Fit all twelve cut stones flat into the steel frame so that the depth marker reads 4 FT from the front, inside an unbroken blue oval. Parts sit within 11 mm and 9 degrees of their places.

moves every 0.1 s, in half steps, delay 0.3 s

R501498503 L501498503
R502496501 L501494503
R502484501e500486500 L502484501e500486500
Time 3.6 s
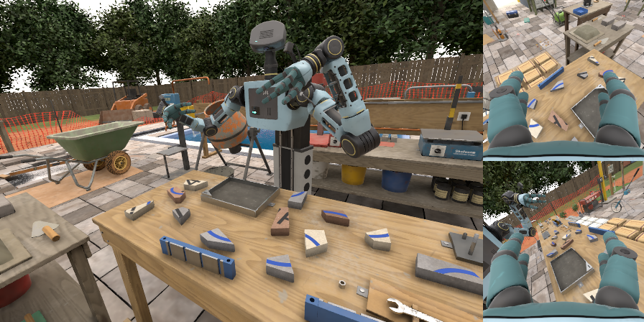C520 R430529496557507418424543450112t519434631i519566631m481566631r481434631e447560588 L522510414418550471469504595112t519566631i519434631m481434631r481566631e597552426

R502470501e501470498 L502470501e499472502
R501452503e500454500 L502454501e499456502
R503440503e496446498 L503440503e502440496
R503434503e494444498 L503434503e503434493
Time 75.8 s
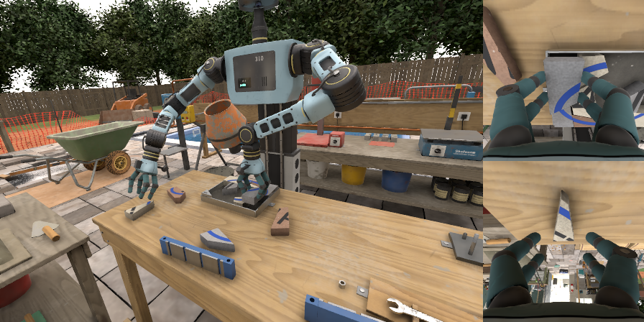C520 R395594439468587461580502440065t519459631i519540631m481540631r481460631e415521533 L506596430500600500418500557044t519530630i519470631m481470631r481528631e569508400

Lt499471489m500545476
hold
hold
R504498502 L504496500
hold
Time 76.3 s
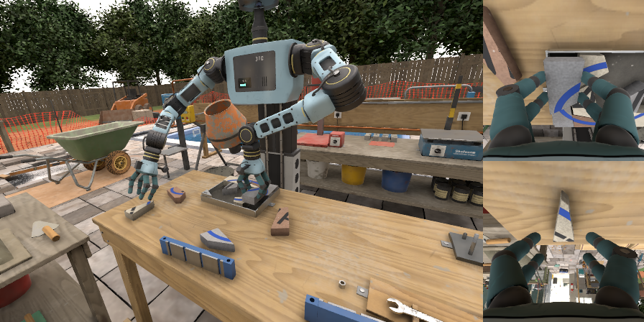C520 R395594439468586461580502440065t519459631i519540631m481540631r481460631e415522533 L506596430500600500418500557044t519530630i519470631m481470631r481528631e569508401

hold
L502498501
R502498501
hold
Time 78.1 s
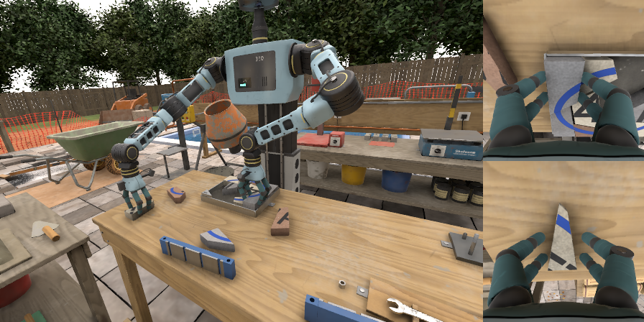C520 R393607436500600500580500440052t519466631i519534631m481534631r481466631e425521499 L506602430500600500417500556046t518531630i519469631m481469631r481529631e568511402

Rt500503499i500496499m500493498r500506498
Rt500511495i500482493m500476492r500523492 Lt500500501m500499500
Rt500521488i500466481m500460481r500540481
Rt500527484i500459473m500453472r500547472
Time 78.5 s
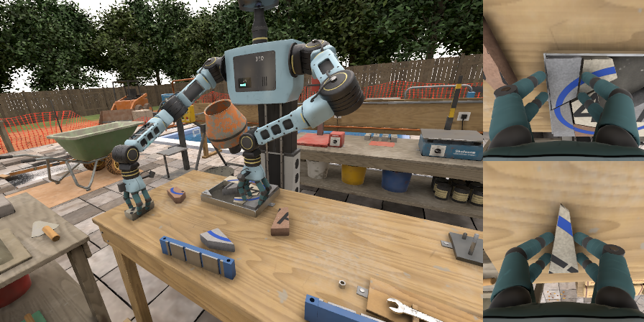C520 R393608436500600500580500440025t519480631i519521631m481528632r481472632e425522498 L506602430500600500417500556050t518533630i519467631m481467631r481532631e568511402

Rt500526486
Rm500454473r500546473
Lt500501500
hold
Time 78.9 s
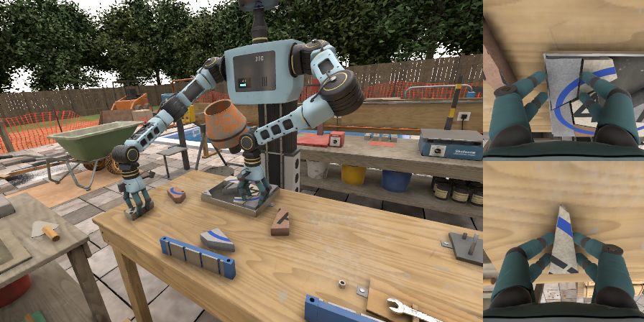C520 R393608436500600500580500440020t519482629i519519630m481526631r481474631e425522499 L506602430500600500417500556051t518533631i519466631m481467631r481533631e568511402

hold
R504474502 L502478501i500499500m500499500r500501500
R506450500502502501500 L505454498499498502500t500503500i500496500m500496500r500504500
R520426504500514500500 L516428487496494509500e539458484
R540414508500528500500 L531420474489488517500t500505500i500494500m500494500r500506500
R569422512500550500500 L548434457477482534500t500504500
R594438514500568500500e481502544 L562454446468476545500t500505500i500495500m500495500r500506500
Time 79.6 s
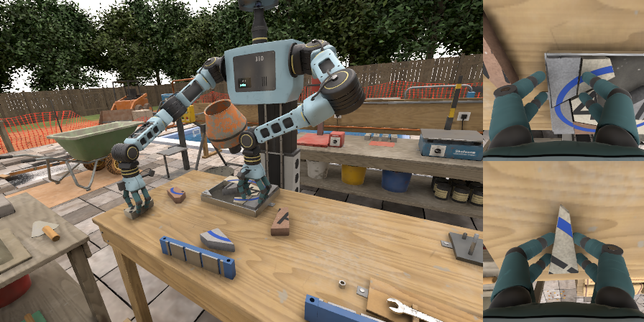C520 R393605436500600500580500440020t519483629i519519630m481526631r481474631e423521501 L506599430499600500417500556053t518535631i519466631m481466631r481534631e569510401

R609464513501580498500 L575476430469470537500i500496500m500496500
R613478515501584498500 L582492419478464521500
R613490515501584498500 L580514419489464506500
R611496514501584498500 L567530428494470500500
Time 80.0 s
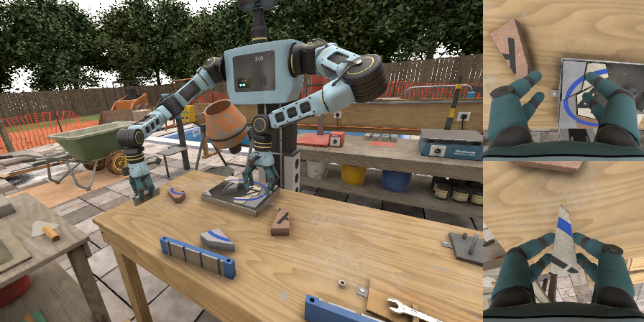C520 R402593437499600500563501422020t519483629i519519630m481526631r481474631e418521511 L512587423484598488413492549064t518540631i519460631m481460631r481540631e585503400

R611498514500584500500 L546540452496480498500
R611498514500584500500 L528540475498488499500
R613498515500584500500 L513526490
R613498515500584500500t499524487i500461474m500454472 L505512498
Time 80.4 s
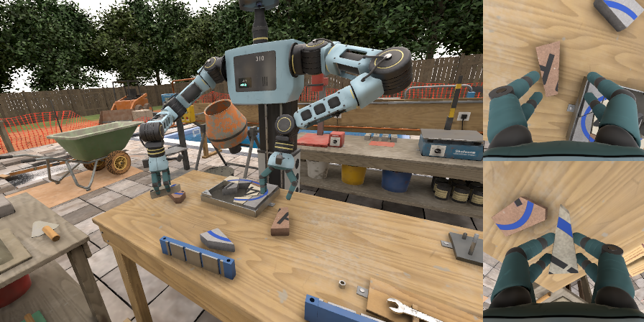C520 R421590439499600501518501402020t519483629i519519630m481526631r481474631e420525515 L525588409479594475406487531068t518542631i519458631m481458631r481543631e602499406

R610498516500584500500
R610498516500584500500 L501500503
R611500514500584500500
R611500514500584500500
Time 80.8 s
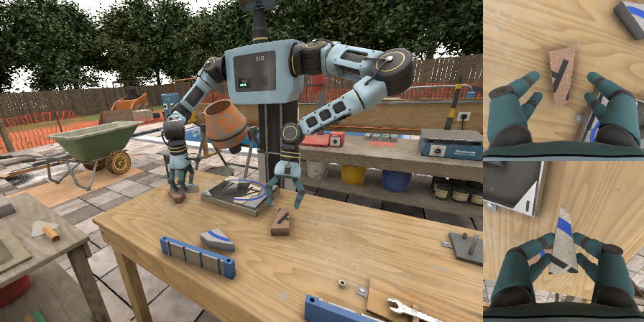C520 R441590442499600501469501405020t519483629i519519630m481526631r481474631e425531516 L529593406481594473404488526068t518542631i519458631m481458631r481543631e603501407

R611502514500584500500
R609506515500584500500e570538493
R602512515500578500500
R590518514500568500500
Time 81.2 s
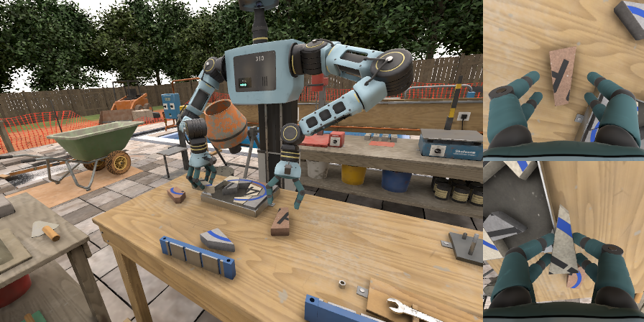C520 R460590444499600501427500432020t518482629i519518630m481526631r481475631e435539516 L529594406481594473404488526068t518542631i519458631m481458631r481543631e603501407

R566524513500550500500
R544526510500534500500
R521520507t500524488
R509510504500506500500
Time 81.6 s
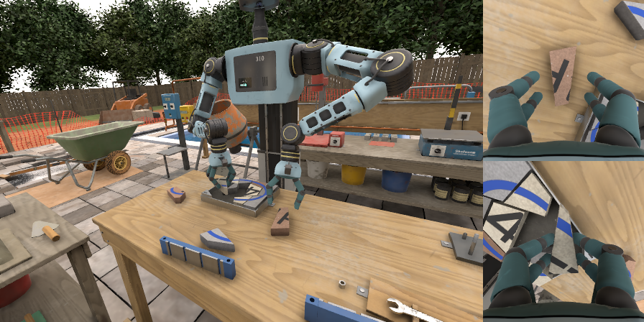C520 R477592446500600502404500472020t518482629i519518630m481526631r481475631e447545515 L529594406481594473404488527068t518542631i519458631m481458631r481543631e603501407

R501502503
hold
hold
hold
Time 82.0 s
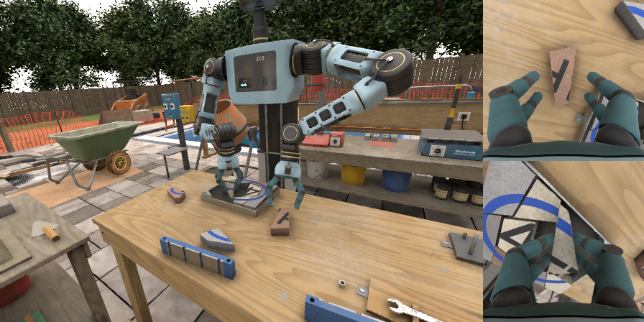C520 R483596447500600502401500487020t518482629i519518630m481526631r481474631e452547516 L529594406481594473404488527068t518542631i519458631m481458631r481543631e603501407

hold
R497498503 L498498504
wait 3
R499504502501502503500 L496506498510500491500t500499500i500501500m500501500r500498500
R499510502 L493514495523500481500t500494500i500509500m500509500r500490500e461494479
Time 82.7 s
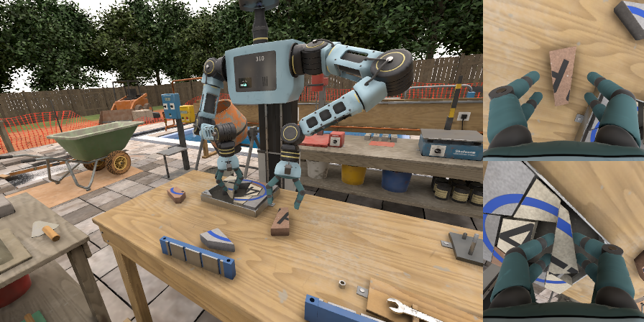C520 R483596447500600502401500487020t518482629i519518630m481526631r481474631e452547516 L529594406481594473404488527068t518542631i519458631m481458631r481543631e602501407

R500516500 L489524489535500473500t500495500i500505500m500505500r500495500
R497518501 L488532488538500472500t500493499i500510499m500510499r500490499
R499520502 L489536491533500477500t500485498i500522496m500522496r500478496
R500522504 L491536496524500484500t501500500i500499500m500499500r500501500
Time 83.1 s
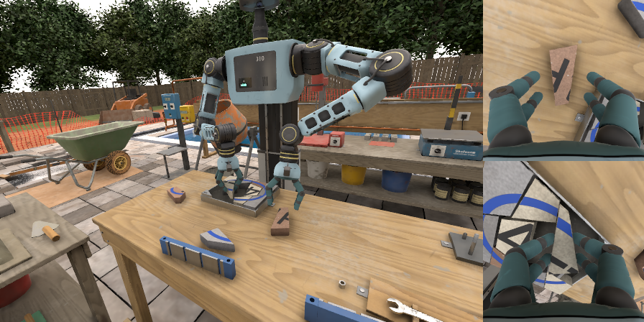C520 R483597447499600503401499488020t518482629i519518630m481526631r481474631e453547516 L529595405485596478404491526065t518540631i519459631m481459631r481540631e600501405

R502522505500502500500 L497536501i500494501m500494501r500506501
R503520503 L499536502t500507501
R501516503500504500500 L501530503
R501514503 L501522503t500494500i500507500m500507500r500493500
